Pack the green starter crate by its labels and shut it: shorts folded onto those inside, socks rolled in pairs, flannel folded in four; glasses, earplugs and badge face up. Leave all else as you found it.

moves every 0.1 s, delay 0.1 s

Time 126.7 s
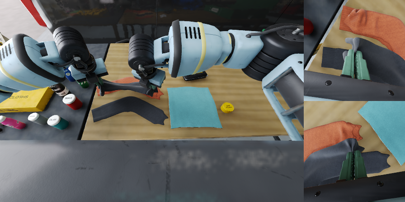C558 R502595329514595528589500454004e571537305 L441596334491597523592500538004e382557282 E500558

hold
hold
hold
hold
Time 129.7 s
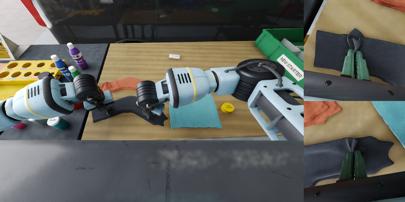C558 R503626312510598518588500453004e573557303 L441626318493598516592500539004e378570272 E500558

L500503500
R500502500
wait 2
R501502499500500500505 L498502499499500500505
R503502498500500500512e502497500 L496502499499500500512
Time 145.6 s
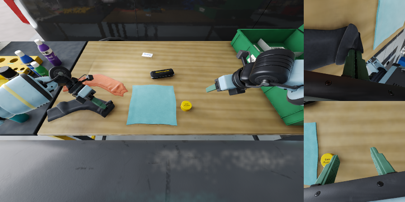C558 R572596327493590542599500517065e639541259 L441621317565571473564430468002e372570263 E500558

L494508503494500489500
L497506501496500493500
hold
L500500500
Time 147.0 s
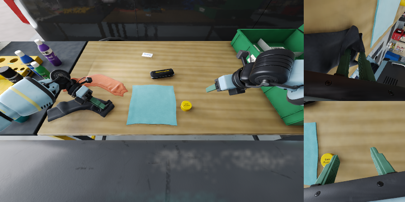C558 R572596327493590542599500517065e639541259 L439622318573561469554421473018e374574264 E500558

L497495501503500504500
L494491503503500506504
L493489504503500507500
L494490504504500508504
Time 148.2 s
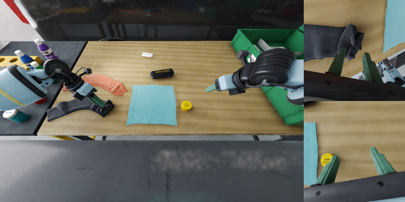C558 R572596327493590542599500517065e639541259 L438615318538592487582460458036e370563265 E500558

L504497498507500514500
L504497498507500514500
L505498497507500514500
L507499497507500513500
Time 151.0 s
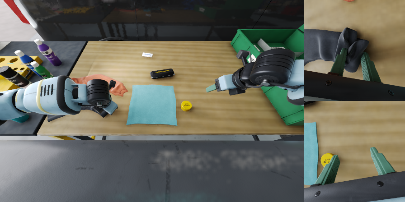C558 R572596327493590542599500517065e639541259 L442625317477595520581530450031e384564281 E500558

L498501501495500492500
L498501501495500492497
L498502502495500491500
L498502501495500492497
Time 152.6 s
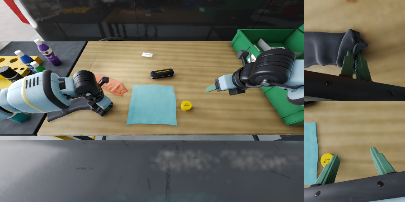C558 R572596327493590542599500517065e639541259 L440626318495599509585509447007e377562275 E500558

L500501500499500499500
L500499500497500495500
L498496500494499490500
L497494501492499488500
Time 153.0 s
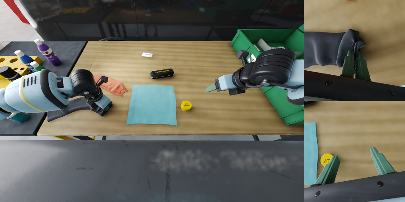C558 R572596327493590542599500517065e639541259 L440626318500600506585503447005e377562275 E500558

L497494501492499488507
L499494501493499488500
L498493502493499487500
L496494502492499487500
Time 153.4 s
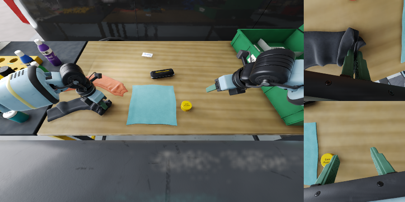C558 R572596327493590542599500517065e639541259 L440623318519598495584481450005e373561271 E500558

L495495503493498487500
L495496503493497487500
L494495503493497487500
L494495503493497488500
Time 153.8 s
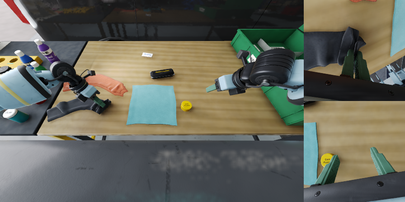C558 R572596327493590542599500517065e639541259 L437620320538591485580459456005e371561267 E500558

L494496503493497487500
L493500504493497486500e499502497
L491503505493496485500
L490503506493495485500
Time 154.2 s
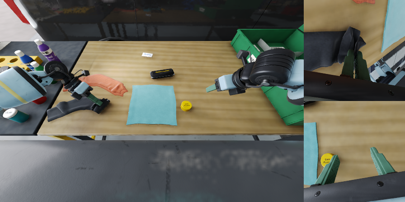C558 R572596327493590542599500517065e639541259 L434620321557580479571440465005e370562266 E500558

L490504505492496485500
L492506503493497486500
L494508503495497487500
L497506502497498492500
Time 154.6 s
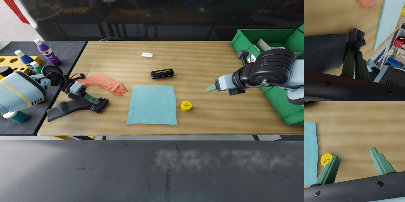C558 R572596327493590542599500517065e639541259 L430622323574563475558422476005e372566265 E500558

L499502500
hold
hold
L500499500500500501510
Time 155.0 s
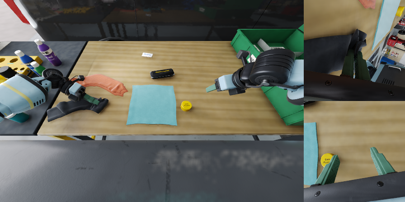C558 R572596327493590542599500517065e639541259 L430623324577559475554419478005e373569266 E500558

L501498500500500502500
L502498499
L502498499501500501507
L501498500501500501500
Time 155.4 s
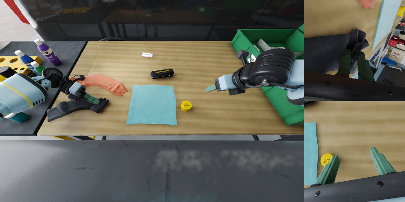C558 R572596327493590542599500517065e639541259 L430622323576560475556420478021e372568265 E500558

L500496500501500502500
L497493501501500504500
L494490503502500506504
L492488503503500507500
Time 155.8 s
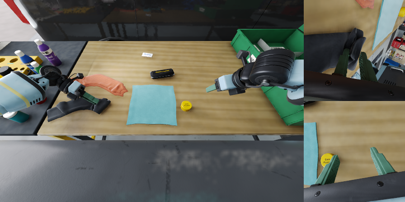C558 R572596327493590542599500517065e639541259 L429619324573564476560423476026e371566265 E500558

L492489503504500508504
L497492501505500511500
L502496499505500514503
L504498499506500515500
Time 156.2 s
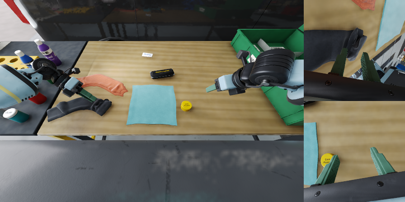C558 R572596327493590542599500517065e639541259 L427615324563576481570435472033e369562264 E500558

L505498499506500515503
L504497498506500515500
L504497498506500514503
L504497499506500514500
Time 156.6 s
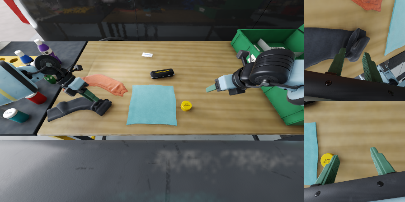C558 R572596327493590542599500517065e639541259 L429614324544589488583455467039e368558264 E500558

L504498498506500515503
L504497498506500515500
L504497499506500515500
L505497498505500514500
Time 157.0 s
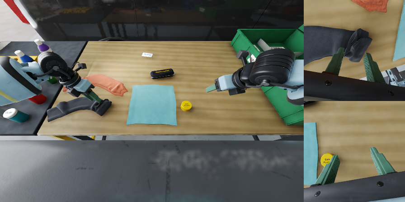C558 R572596327493590542599500517065e639541259 L431613323523597497590478464042e369556266 E500558

L507499498505500513500
L507499498506500513500
L507499497505500513503e510497515
Re500496500 L507499497505500513500
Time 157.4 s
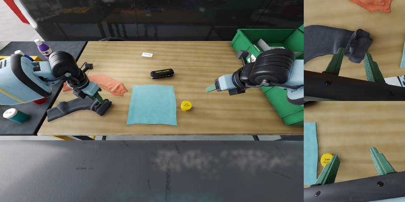C558 R572596327493590542599500517065e639541259 L434613322502600505593500463043e372555271 E500558

L507499497505500514500
L508498497506500514500
L507499497505500512500
L504499498503500507500
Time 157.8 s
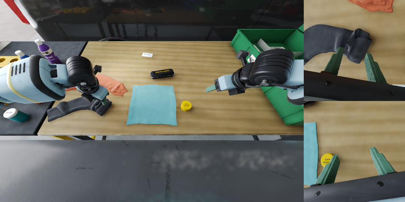C558 R572596327493590542599500517065e639540259 L437612321482597513591522464045e378555279 E500558

hold
hold
hold
hold
hold
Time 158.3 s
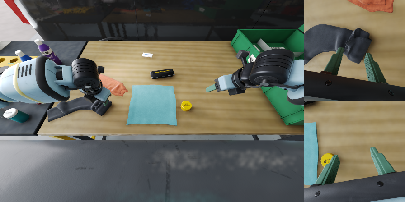C558 R572596327493590542599500517065e639540259 L438612321478596515590526464045e380555281 E500558

L503509497501504504497
L506517495503507508500
L509520494505508509497
L508519494505508509500
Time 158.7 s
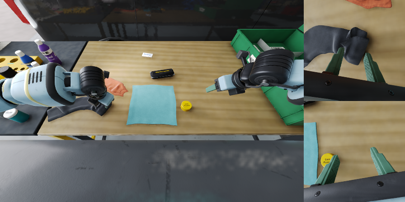C558 R573596327493590542599500517065e639540259 L439617319472594519585534459039e383557282 E500558

L503516497503505506497
L498512501
L496511502500500500497
L496510501499500499500
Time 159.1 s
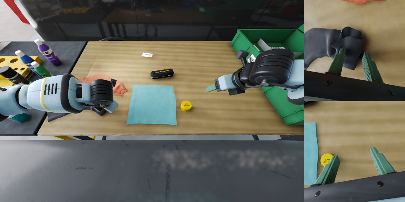C558 R572596327493590542599500517065e639540259 L440623318467591525580541456033e386561284 E500558

L497506501498500497497
L497503501497500494500
L498502501496500492497
L499502501495500492500
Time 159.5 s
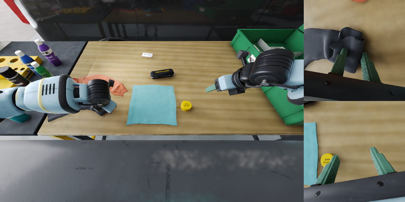C558 R572596327493590542599500517065e639540259 L439626319473594521582534454027e384562282 E500558

L499501501496500492497
L498501501496500492500
L498502501496500493497
L498502501496500493500
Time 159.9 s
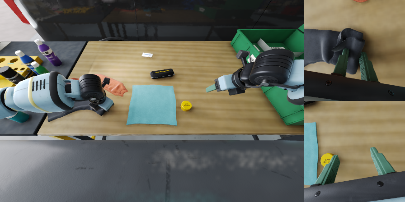C558 R572596327493590542599500517065e639540259 L438626319484598515585521453021e380561278 E500558

L499502501495500492497
L499502501496500493500
L499501501498500495497
L499501500499500498500
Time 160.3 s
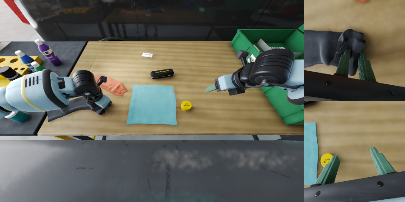C558 R572596327493590542599500517065e639540259 L438627320494599509587510452016e377560276 E500558

L500502500499500500497
hold
L500502500500500500497
hold
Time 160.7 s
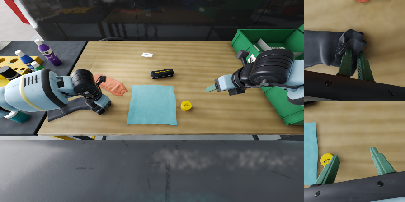C558 R572596327493590542599500517065e639540259 L438627320495599508587509452011e376560275 E500558

L500502500500500500497
hold
L500502499500500500497
hold
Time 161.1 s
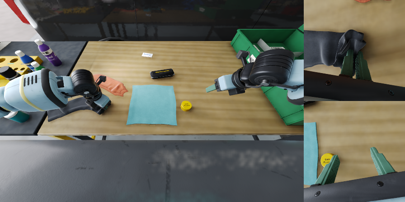C558 R572596327493590542599500517065e639540259 L437627320495599509587509452005e376560275 E500558

hold
hold
L499499500497499495500
L498495500494499489507
L497493501493499487500
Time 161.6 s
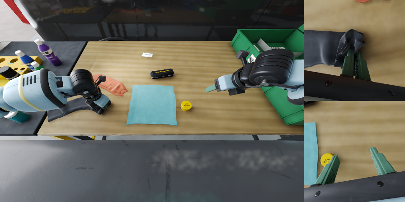C558 R572596327493590542599500517065e639540259 L437626320498600507588506452005e375560274 E500558

L496492501493499487500
L497491501493499487500
L497491501493498487500
L494492503493497487500
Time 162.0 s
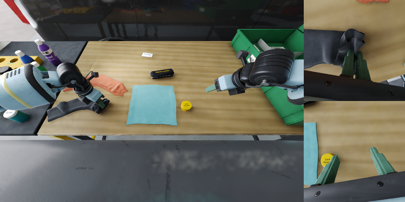C558 R572596327493590542599500517065e639540259 L436623320517598497587483454006e372558270 E500558

L491494504494497487500
L491495504494496487500
L491495504494496487500
L491495504494496487500
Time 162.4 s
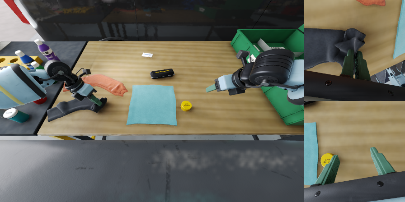C558 R572596327493590542599500517065e639540259 L433620322537592489584462461006e369558266 E500558

L490496504494496487500e496499495
L487500504495495489500
L485504506497493492500
L485506506498493493500
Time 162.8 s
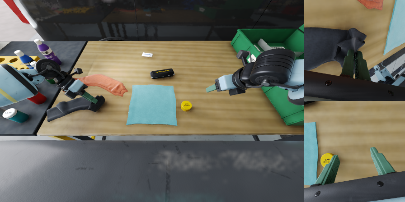C558 R572596326493591542599500517065e639540259 L428618323554583485577444471005e367558263 E500558

L485507506497494492500
L487510505497494490500
L490511504497495489500
L495507502498498493500
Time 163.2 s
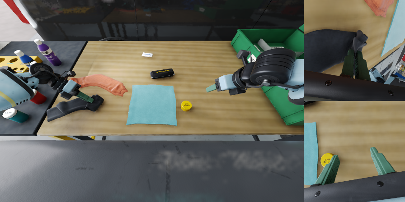C558 R572596326493590542599500517065e639540259 L421621326566574488572433480005e367561261 E500558

hold
L500501500500500500500
hold
hold
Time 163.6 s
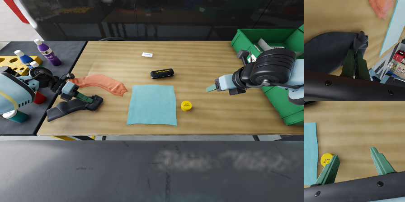C558 R572596326493590542599500517065e639540259 L420623326571569488567428483005e368562261 E500558

L499500500501500506510
L499500500503500511500
L498499501504500513500
L497499501503500514506
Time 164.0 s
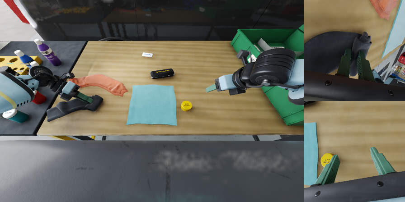C558 R572596326493590542599500517065e639540259 L420623326565575489573434482015e367561261 E500558

L496500501503500514500
L496502501504500514506
L496502501504500515500
L496502501504500515506
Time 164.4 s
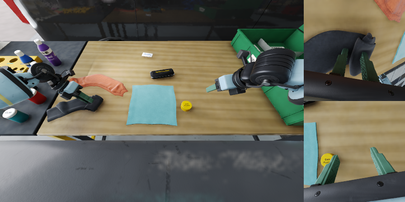C558 R572596326493590542599500517065e639540259 L418623327548588494585452479027e366558260 E500558

L496502501504500515500
L496500501503500515500
L498493501503500513500
L501487500503500512500
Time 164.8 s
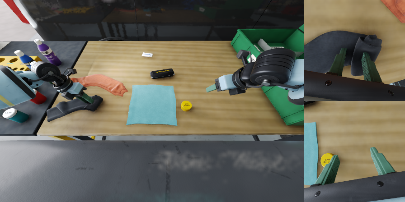C558 R572596326493590542599500517065e639540259 L416623327526596499594474477033e366556262 E500558

L502484500503500511500
L503485499503500512503
L509489497503500514500
L516493496504500516500e512496519
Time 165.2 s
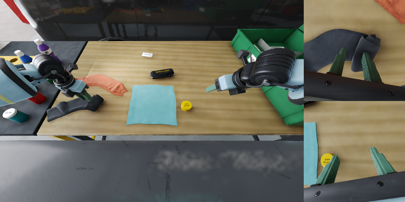C558 R572596326493590542599500517065e639540259 L417617327509600503597492476033e367553264 E500558

L519495495504500518500
L519494496504500518503
L519494495504500517503
L518493496504500516500
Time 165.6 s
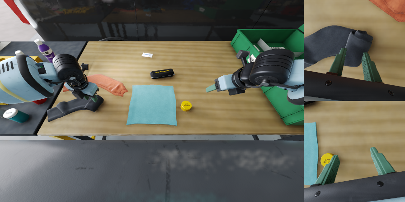C558 R572596327493590542599500517065e639540259 L425615325483598509595519476037e374553274 E500558

L511496497503500510500
L504499499501500504500
hold
hold
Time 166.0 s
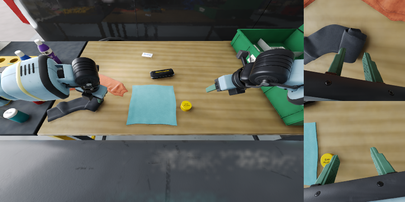C558 R572596327493590542599500517065e639540259 L430613324468594514591534478036e380554281 E500558

hold
hold
L500507500501503503500
L500514499502506505500
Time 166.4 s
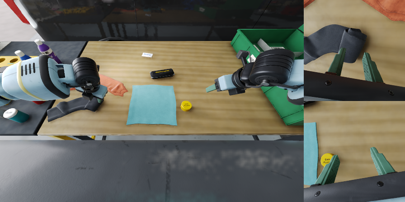C558 R572596327493590542599500517065e639540259 L430613324467594514591535477036e380554281 E500558

L501517499502507506500
L501516500502507506500
L498514500501504504500
L496511501
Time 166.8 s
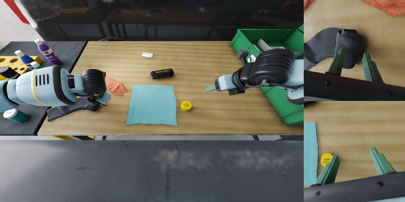C558 R572596327493590542599500517065e639540259 L430621324461590519585543469036e382557282 E500558

L496510501
L496510501500500499497
L497507501499500496500
L497503501497500493497
